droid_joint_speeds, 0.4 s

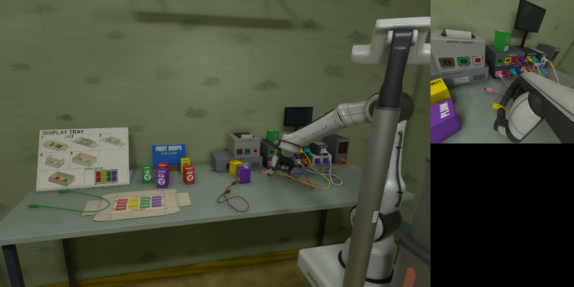R joints -18 -3 127 -67 33 109, 616 112 868, 32 28 -91, 71 -70 4, 0, tips 25 51 154, 26 79 157, 9 64 89, -14 60 80, -31 60 72. Torso joints 344. Base. Camera -563 670 1391, 94 -21 -27, -21 -98 1

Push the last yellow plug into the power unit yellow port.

[0.03, 0.03, -0.48, 0.28, 0.69, -0.44, 1.00, 0.002, 0.008, -0.007, 0.002, -0.010, -0.007, 0.000, 0.000, 0.000, 0.000, 0.000, 0.000, 0.000, -0.002, 0.000, 0.000, 0.000, 0.000, 0.000]
